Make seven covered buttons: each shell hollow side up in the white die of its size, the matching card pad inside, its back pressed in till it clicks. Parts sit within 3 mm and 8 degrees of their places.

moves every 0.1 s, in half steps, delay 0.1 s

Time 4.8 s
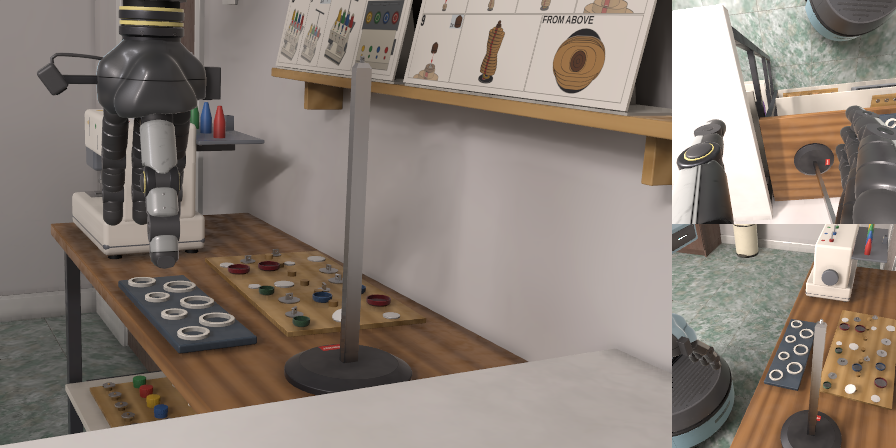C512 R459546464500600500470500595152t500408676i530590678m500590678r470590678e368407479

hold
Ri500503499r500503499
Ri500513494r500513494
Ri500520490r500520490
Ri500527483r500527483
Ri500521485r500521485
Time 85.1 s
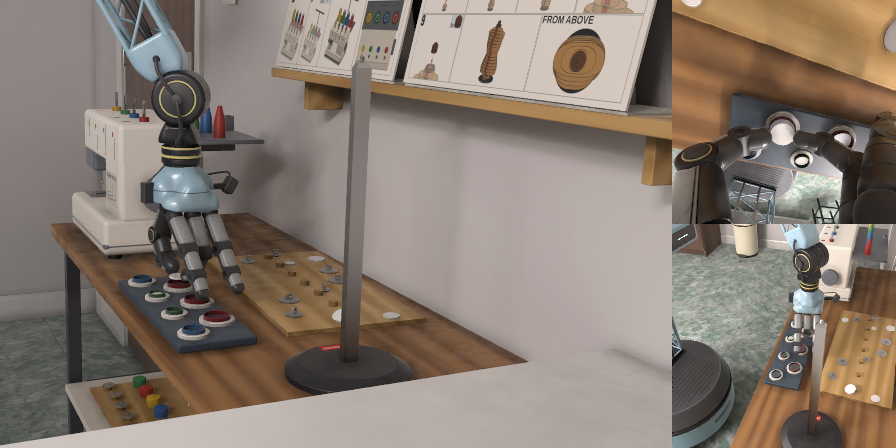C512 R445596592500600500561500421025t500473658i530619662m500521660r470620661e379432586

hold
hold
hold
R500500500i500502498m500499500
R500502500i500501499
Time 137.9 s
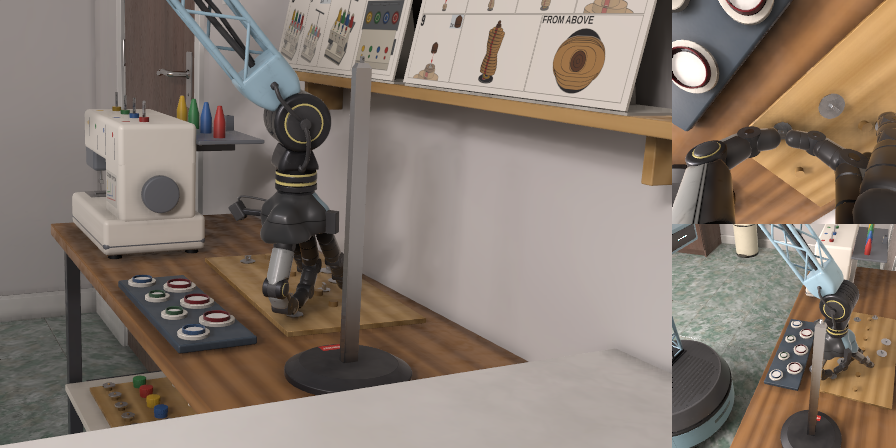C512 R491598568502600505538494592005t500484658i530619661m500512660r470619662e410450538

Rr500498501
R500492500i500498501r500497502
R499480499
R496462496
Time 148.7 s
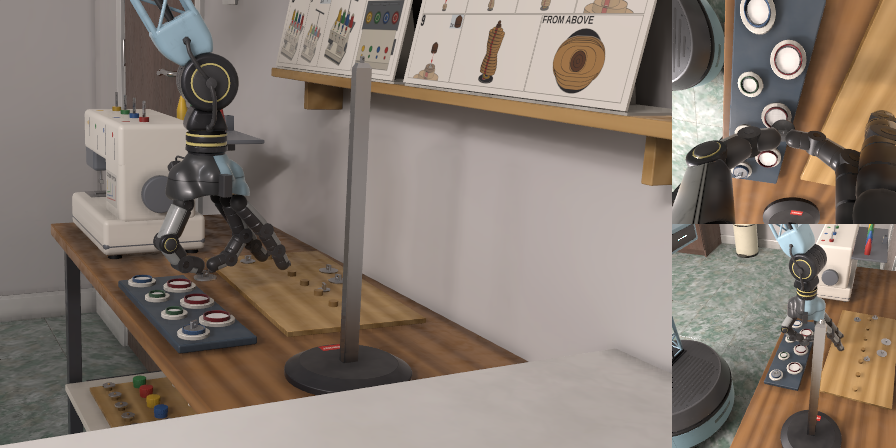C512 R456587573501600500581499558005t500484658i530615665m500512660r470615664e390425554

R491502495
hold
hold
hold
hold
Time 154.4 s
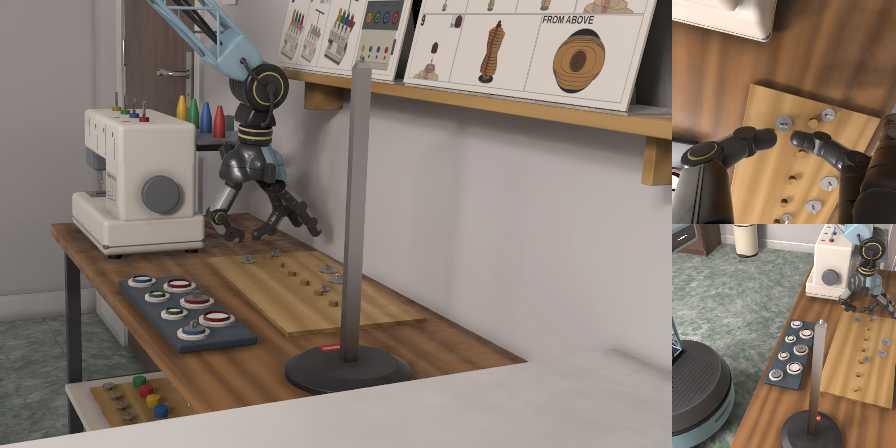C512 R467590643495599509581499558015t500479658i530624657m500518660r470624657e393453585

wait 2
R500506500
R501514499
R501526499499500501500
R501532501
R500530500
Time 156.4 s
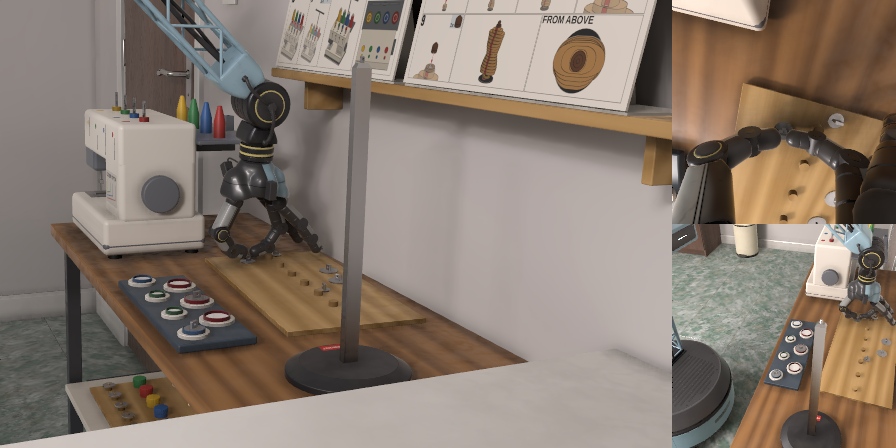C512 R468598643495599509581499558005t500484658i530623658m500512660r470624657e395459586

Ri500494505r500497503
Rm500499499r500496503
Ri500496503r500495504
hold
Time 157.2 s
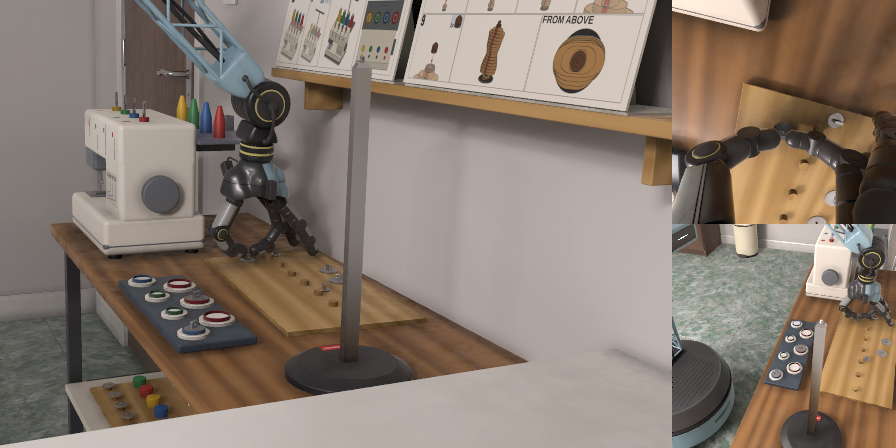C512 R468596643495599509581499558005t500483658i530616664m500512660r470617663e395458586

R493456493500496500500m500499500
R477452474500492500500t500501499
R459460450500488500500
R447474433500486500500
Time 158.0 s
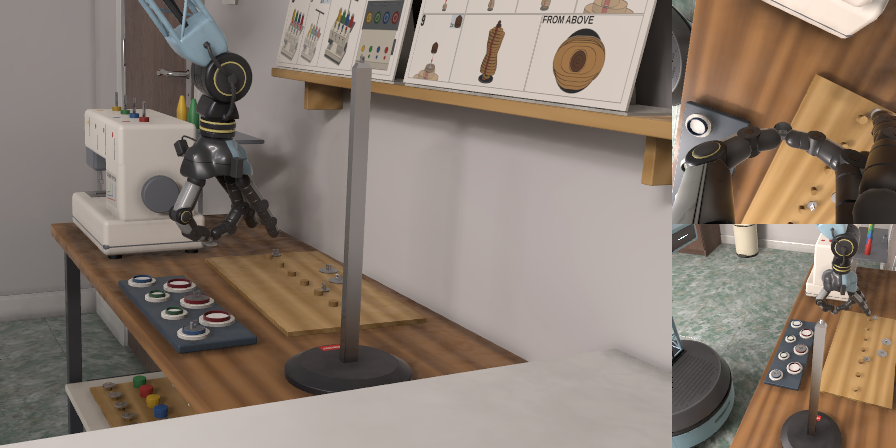C512 R449586620494600508569499573005t500484657i530616664m500512660r470616664e388433572

R434502421500482503500
R438500425499484501500
R444500433499486501500
R453500444499490501500
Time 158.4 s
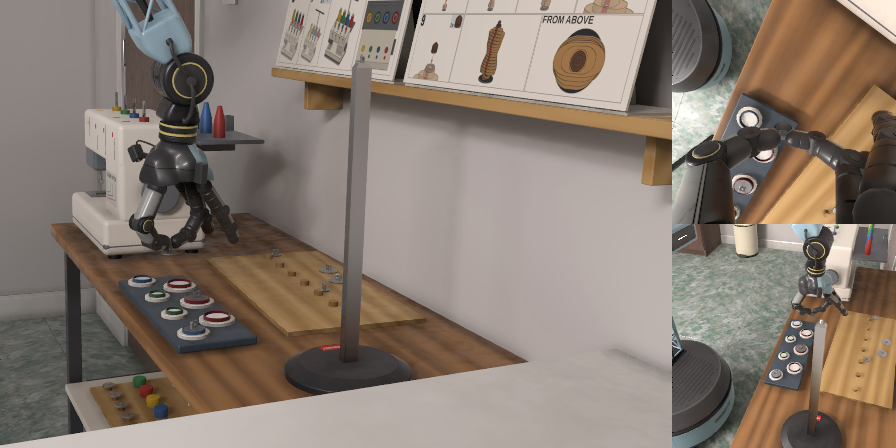C512 R436587604493600507559499581005t500484657i530616664m500512660r470616664e386424562

R464502456499494501500
R476500470
R485500484
R494500492
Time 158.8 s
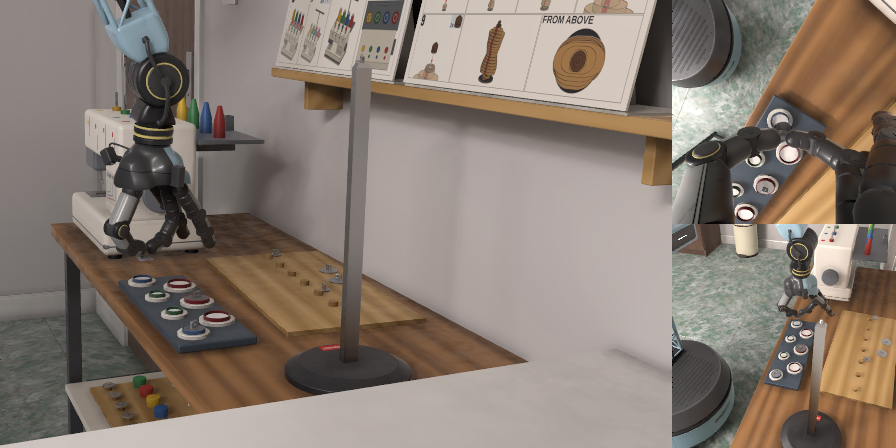C512 R430587597492600506557499582005t500484657i530616664m500512660r470616664e385420559

R500500497499500501500
hold
hold
hold
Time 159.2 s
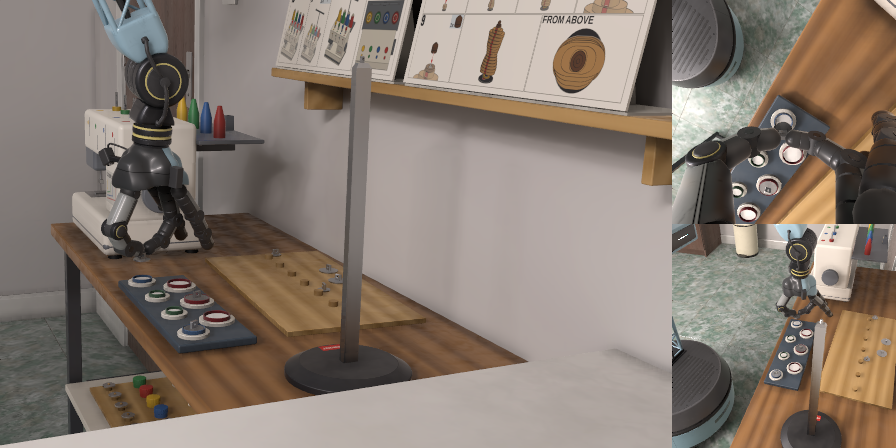C512 R430587596492599506557500582005t500484657i530616664m500512660r470616664e385420559

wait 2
R499504501
R499508501
R500516500
R499522499
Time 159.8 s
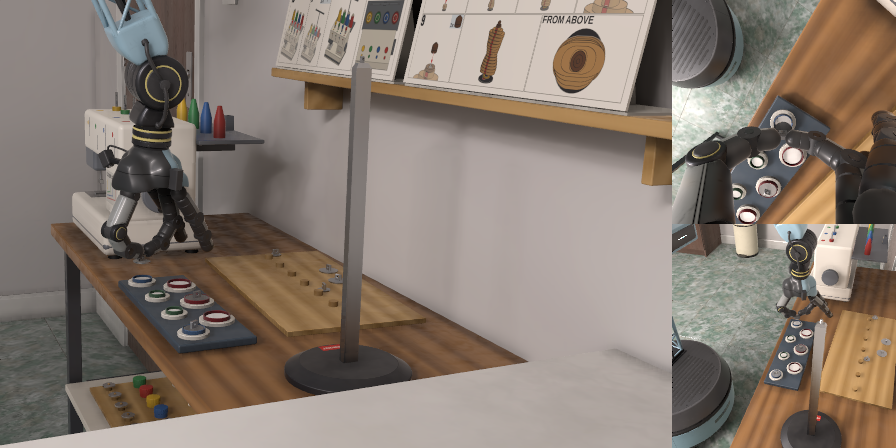C512 R430589597492600506557500582005t500484657i530616664m500512660r470616664e386422559

R497526500
R499524501
R500516500
R500512500
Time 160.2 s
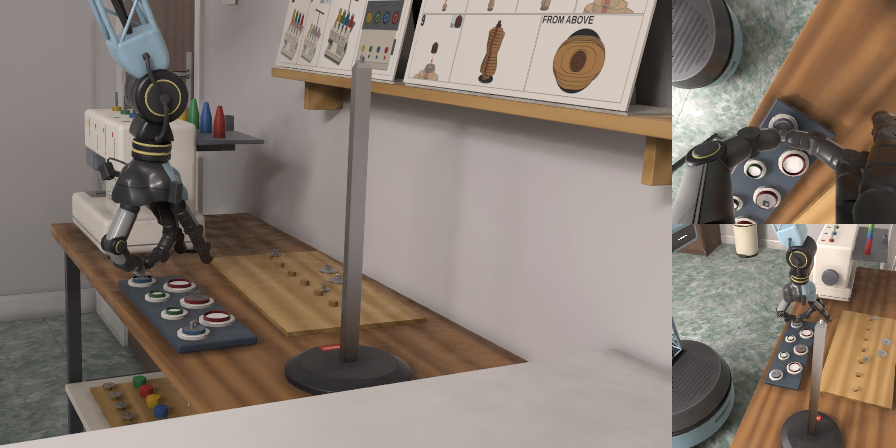C512 R430594597492599506557500582005t500484657i530616664m500512660r470616664e388425560

R500510500
R500510500
R500512500
R499514499
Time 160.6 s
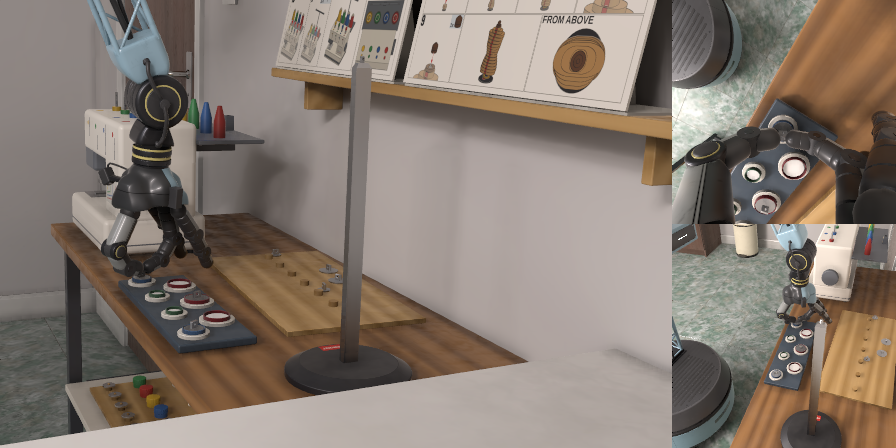C512 R430596597492600506557500582006t500483657i530616664m500512659r470616664e389426561

R497512500
hold
hold
R500506500
R500504500t500500501m500499500
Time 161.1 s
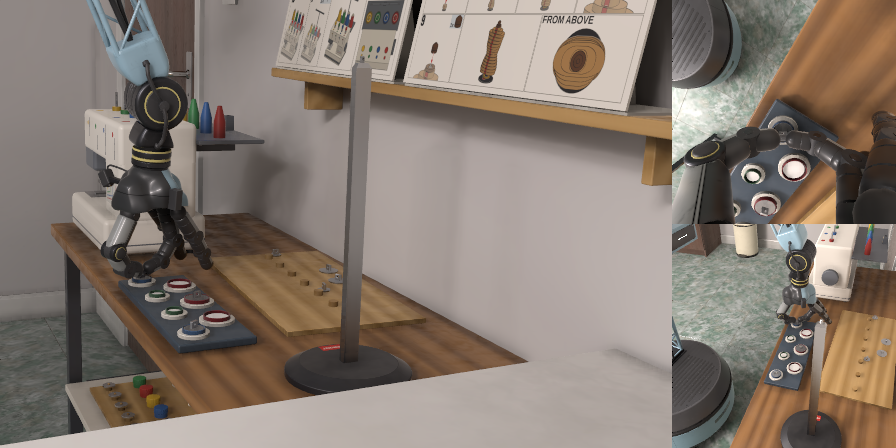C512 R430596597492600506557500582006t500483656i530616664m500512659r470616664e389426561

R499502499t500499500m500501500
hold
R500502500t500498500m500502500
R500500500t500498500
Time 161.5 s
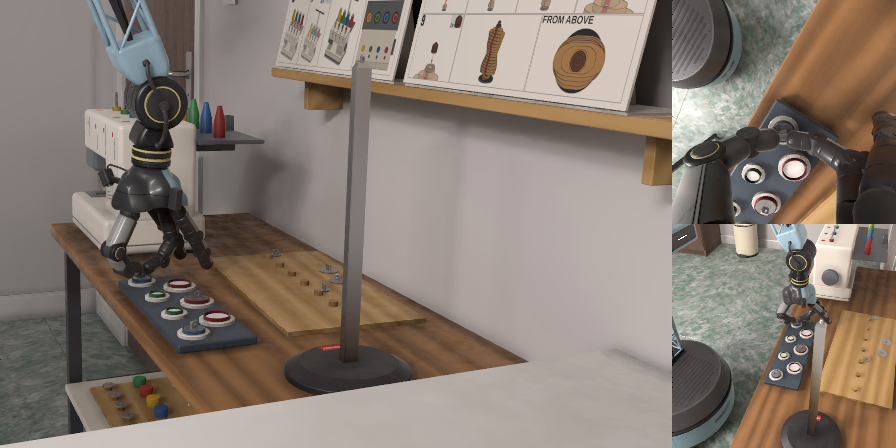C512 R430596597492600506557500582007t500482656i530616664m500513658r470616664e389426561

R500498500t500497500m500503501
R500494500
R500488500t500499501i500503497m500503501r500503497
R503480500i500506495r500506495
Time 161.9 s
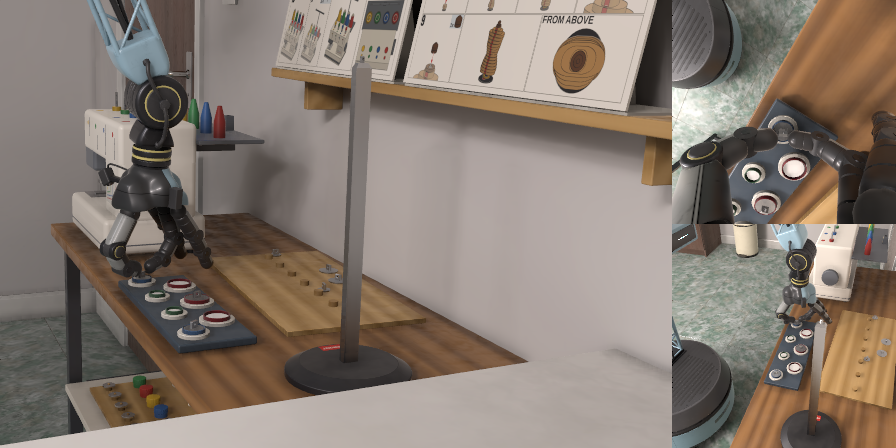C512 R430595597492600506557500582013t500480657i530616664m500516659r470616664e388426560

R518474501501494499500i500507494m500502501r500507494
R538472502503488497500i500506496r500506495
R567482504503478494500i500504497
R592492505502468491500e525524487
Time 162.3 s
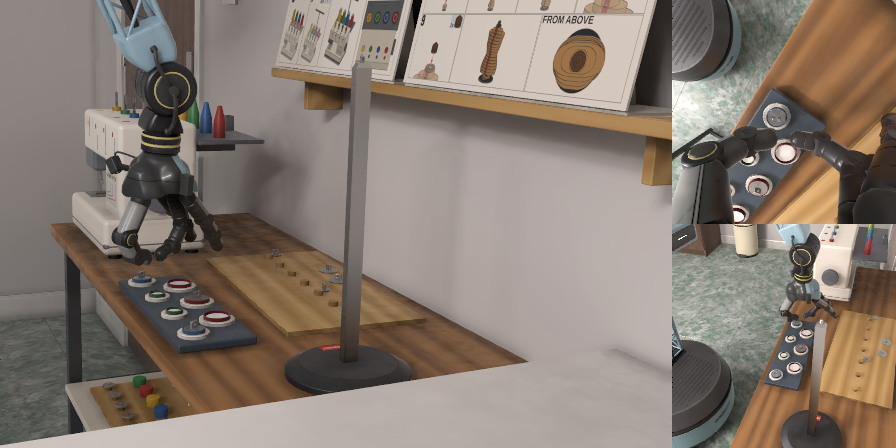C512 R441589598495600506545497589014t500480657i530624657m500517660r470623658e389425557

R605502506504460487500m500501500r500501499e533536484
R609504507505454486500r500501499e537540477
R609504507503450484500
R609504507503448481500
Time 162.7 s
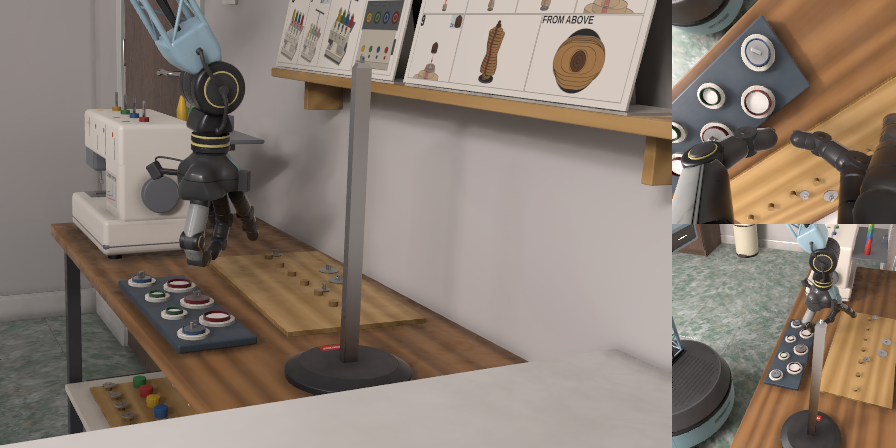C512 R464590599502600508511492599015t500480657i530624657m500518660r470624657e397434553

R608504509503448481500
R609504505501450482500
R606504505499456483500
R600504509499462486500
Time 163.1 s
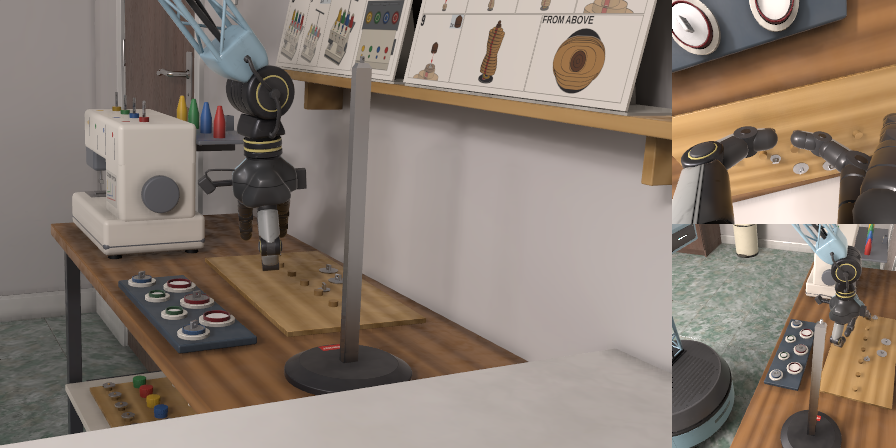C512 R488590601510599510474493596015t500480657i530624657m500518660r470624657e405445548

R584504506499472489500
R567504504500482492500
R543502504501492493500
R526500502501498496500
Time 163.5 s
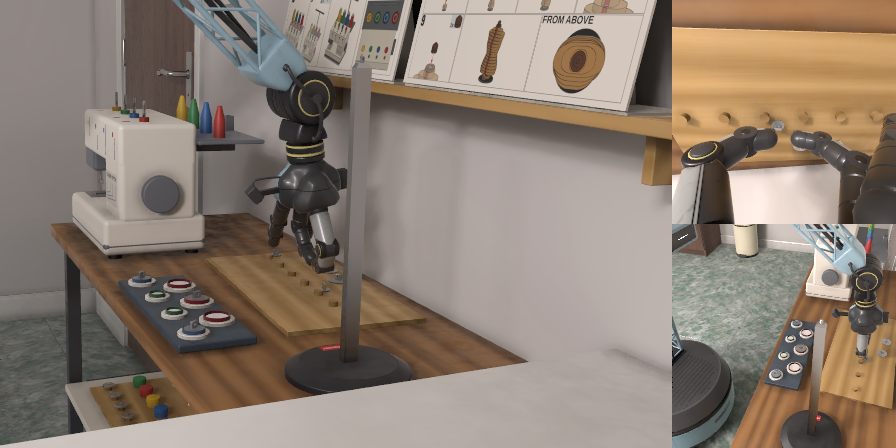C512 R501591602513599511463494593015t500480657i530624657m500518660r470624657e410456547

R511500499
hold
hold
hold
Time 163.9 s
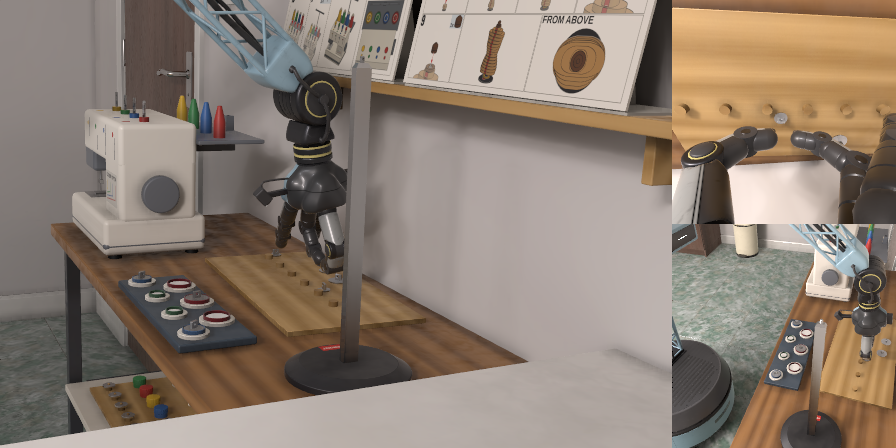C512 R502591602514598511463495593015t500480657i530624657m500518660r470624657e411456546

hold
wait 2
R500506500
R500514500
R500524500499500501500
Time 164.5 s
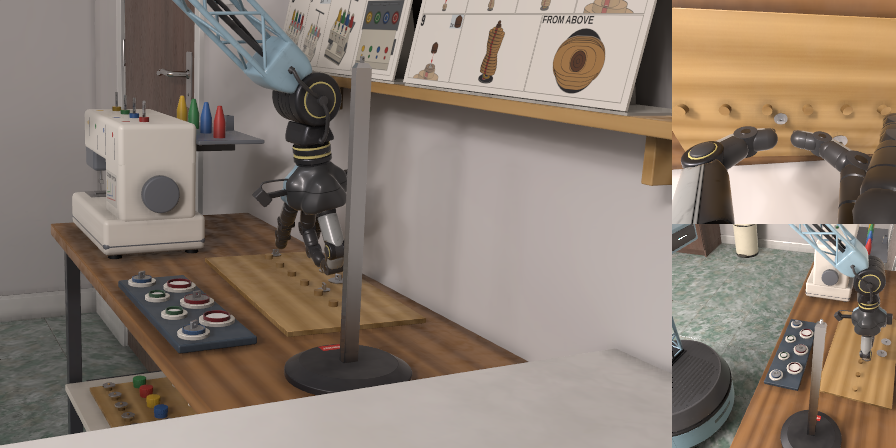C512 R502592602514598511463495593015t500480657i530624657m500518660r470624657e411457547

R500530497
R500528497
R500518500
R500506500
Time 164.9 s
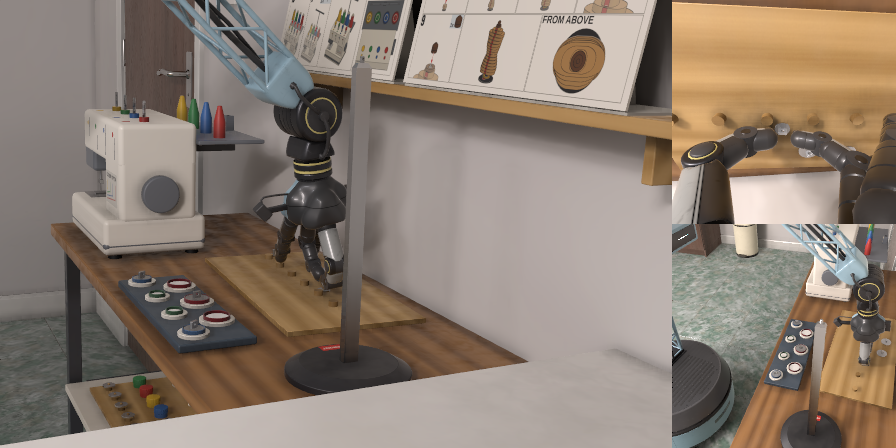C512 R502598602513599511463495593015t500480657i530624657m500518660r470624657e412461547

R500502500
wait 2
Rt500502500m500498500
Rt500505500m500495500
hold
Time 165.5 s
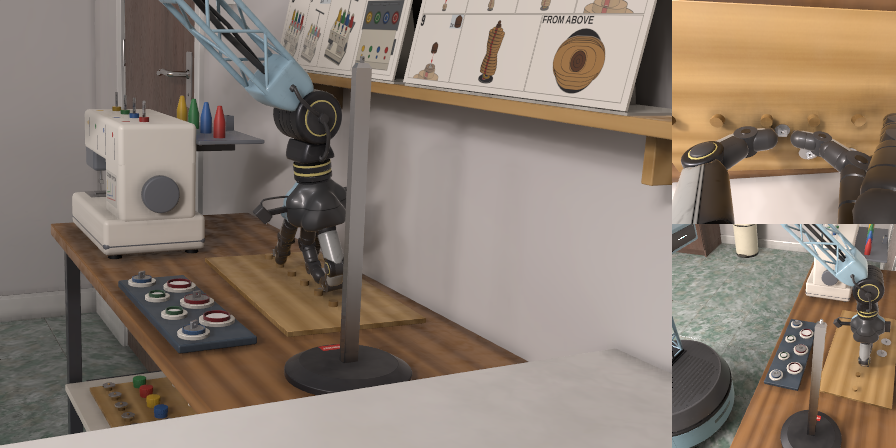C512 R502598602513599511463495593012t500482657i530624657m500517660r470624657e412462547

Rt500504500m500495500
Rt500503500m500495500
Rt500500501m500499500
Rt500499500i500498502m500498499r500498502
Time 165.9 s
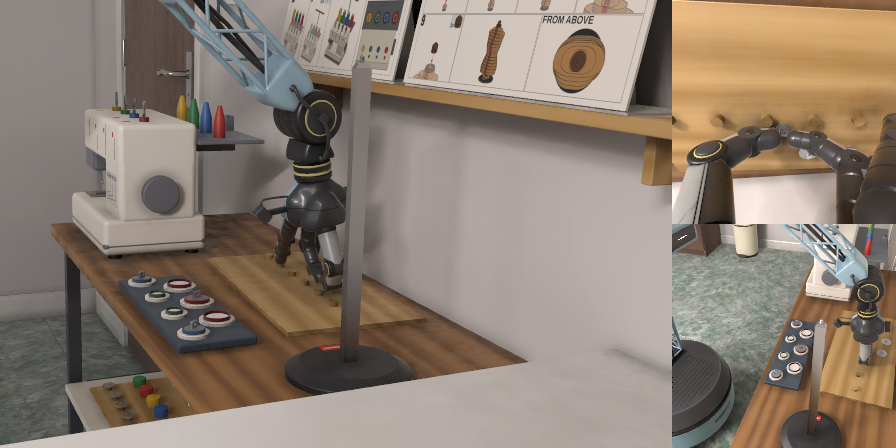C512 R502598602513599511463495593005t500484658i530624657m500513661r470624657e412461547

Ri500495504r500496504
Rt500501499m500497499r500495504
Rm500498499r500494505
Ri500496503r500495504
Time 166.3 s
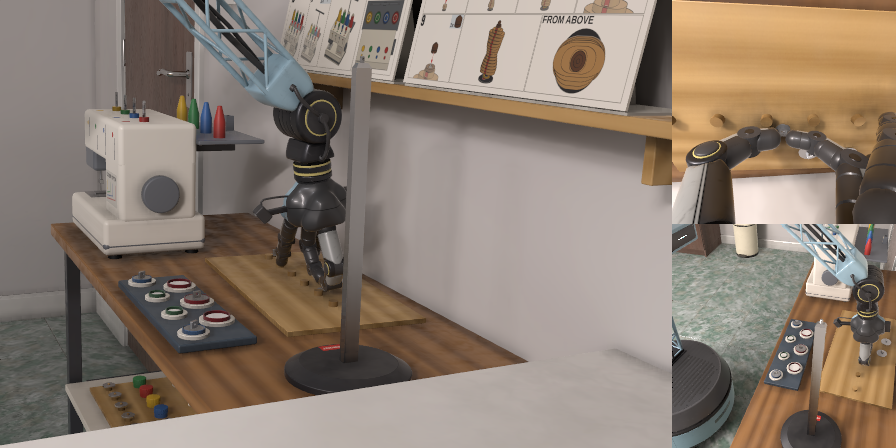C512 R502598602513599511463495593005t500484658i530619661m500512660r470620661e412461547

hold
hold
R500494500r500499501
R500484500
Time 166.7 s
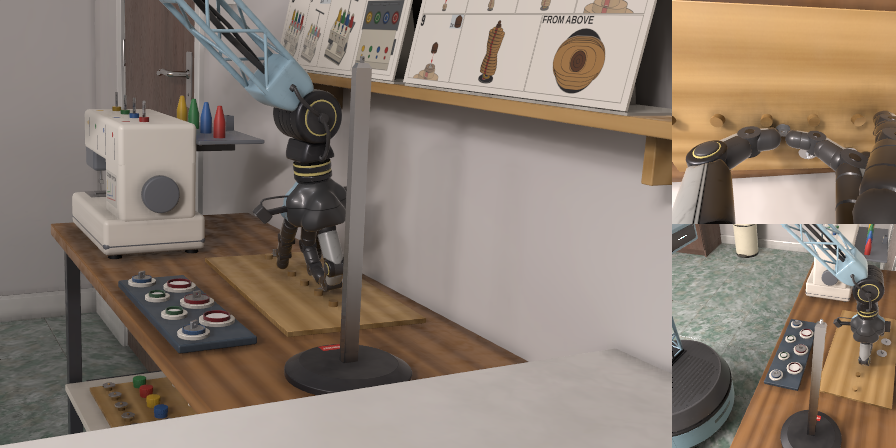C512 R502598602513599511463495593005t500484658i530616664m500512660r470616664e412461547

R499468499500498500500
R493454493500496500500
R475452477500492500500
R454460461500490500500
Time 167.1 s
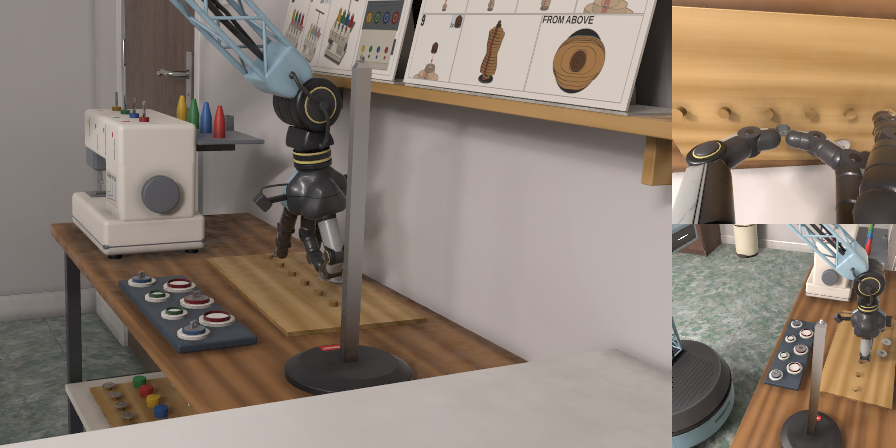C512 R500591601513599511461495592005t500484658i530616664m500512660r470616664e410453544

R437476448500486503500
R426490438500482503500
R422500434500482503500
R420500433500480500500
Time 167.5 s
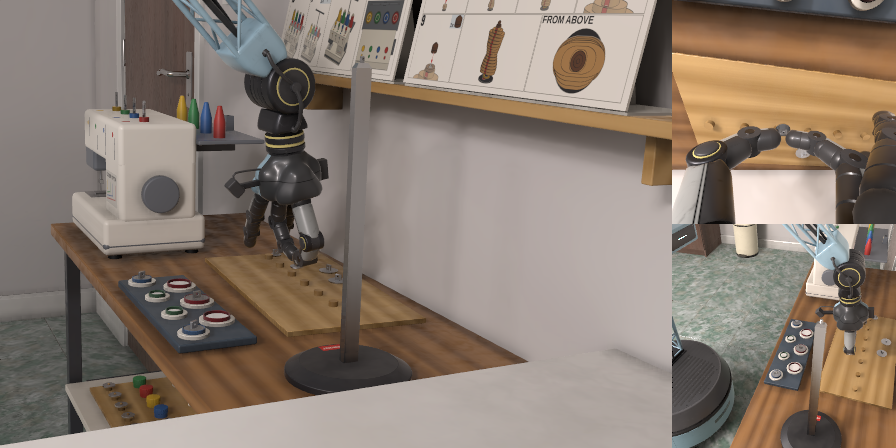C512 R487586589512599512450495587005t500484658i530616664m500512660r470616664e405440533

R420502436500480500500
R422502434500480503500
R423502433500480503500
R425500434500480503500
